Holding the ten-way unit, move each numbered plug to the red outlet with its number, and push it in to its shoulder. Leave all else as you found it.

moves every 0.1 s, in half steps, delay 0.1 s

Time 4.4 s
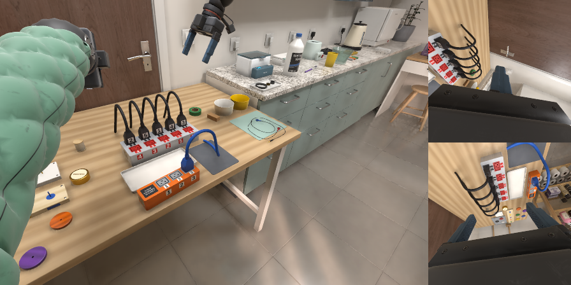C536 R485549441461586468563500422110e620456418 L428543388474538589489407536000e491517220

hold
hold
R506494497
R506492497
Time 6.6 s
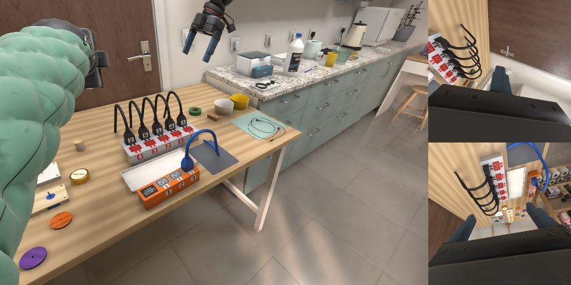C536 R485548440461587468563500422110e624464419 L428543388474538589489407536000e491517220

Re480534505
L507494496
hold
Re479528504
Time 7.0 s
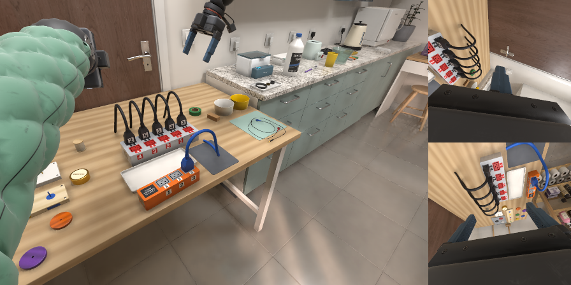C536 R485548440461586468563500422110e625466419 L428543388474538589489407536000e491517220

hold
hold
Re479524504 L506492494e516498529
Le516498529
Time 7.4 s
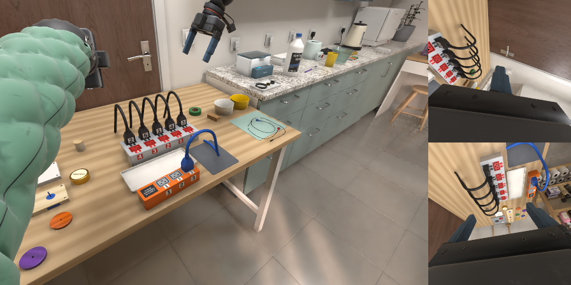C536 R485548440461587468563500422110e625468419 L428543388474538589489407536000e491517220

hold
hold
hold
hold
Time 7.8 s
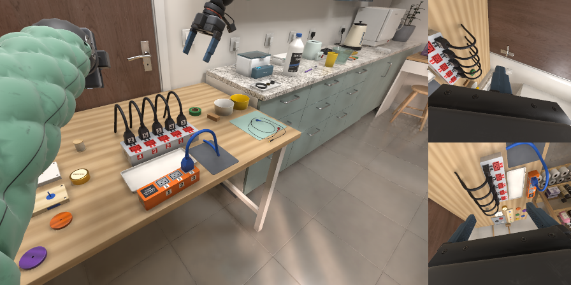C536 R485548440461587468563500422110e625469419 L428543388474538589489407536000e491517220

L506496494
R503502497e477522502 L506500494e515506527
R503512497e477530502 L506510494e515516527
R501520499e474538502 L507520496e514526529
R503530497e474546502 L506530497e514534529
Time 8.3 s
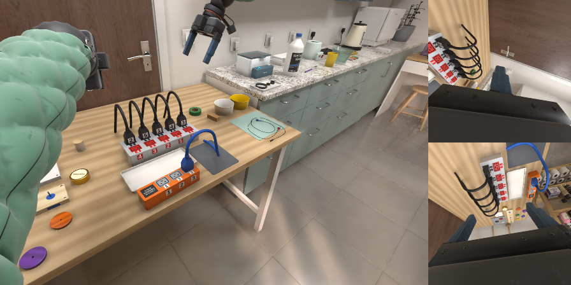C536 R485550440461586468563500422110e625473419 L428545387474538589489407536000e491520220

R502538496e477554502 L504538496e515542527
R503544497e474554502 L504542496e515546527
R501548499e473554504 L506548494e518548527
R503540497e474550502 L506538494e515542527
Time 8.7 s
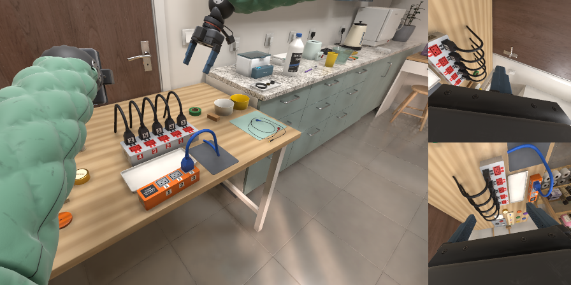C536 R485560440461587468563500422110e625482419 L428555388474538589489407536000e492530221

R502536496e474550502 L506538494e515542527
R504536496e477550502 L506534494e514540526
R503534497e477552502 L506534494e515542527
R501534499e477550502 L504532496e515540527
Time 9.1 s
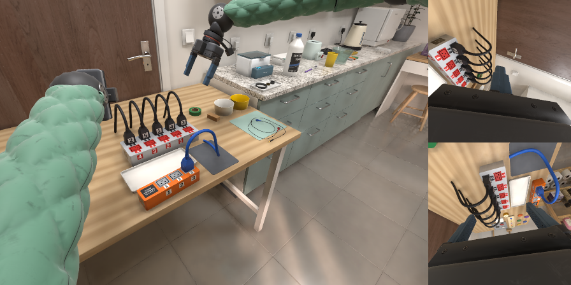C536 R485569440461586468563500422110e625491419 L428564388474538589489407536000e492539221

R501534499e474550502 L504534496e514540526
R503540497e477554502 L504536496e514542526
R503540497e477554502 L504538496e514544526
R500538497e477554502 L507540496e514544526
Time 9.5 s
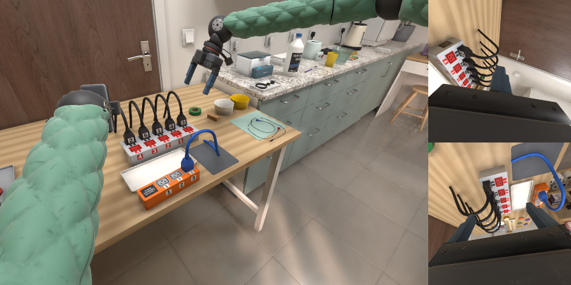C536 R485578440461586468563500422110e625500419 L428573388474538589489407536000e492547221

R503538497e477554502 L506538494e512544524
R503536497e477554502 L504534496e512544524
R503542497e477556502 L504540496e514548526
R501542499e477558502 L506542494e515548524
